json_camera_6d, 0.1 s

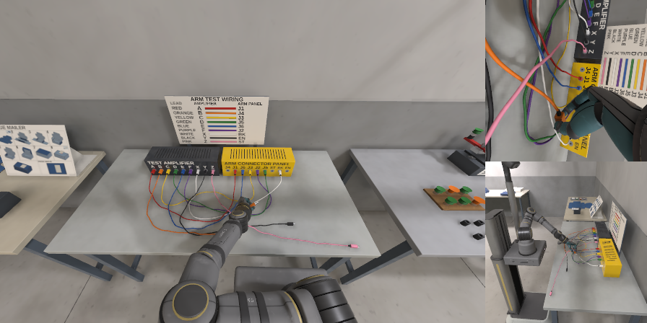R 42 204 785, 61 28 74, -48 -61 63, 3, tips 13 27 104, 14 49 105, 6 37 54. Base. Camera 761, 0 -72 -70
{"arm": {"position": [0.042, 0.204, 0.785], "rotation": [-0.626, 0.742, 0.240, -0.481, -0.609, 0.631], "gripper": 0.003, "thumb": [0.013, 0.027, 0.104], "index": [0.014, 0.049, 0.105], "middle": [0.006, 0.037, 0.054]}, "base": [0.000, 0.000, 0.000]}

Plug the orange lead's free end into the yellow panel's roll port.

{"arm": {"position": [0.013, 0.177, 0.808], "rotation": [-0.533, 0.835, 0.139, -0.672, -0.517, 0.530], "gripper": 0.000, "thumb": [0.014, 0.037, 0.101], "index": [0.015, 0.040, 0.102], "middle": [0.006, 0.037, 0.054]}, "base": [0.000, 0.000, 0.000]}
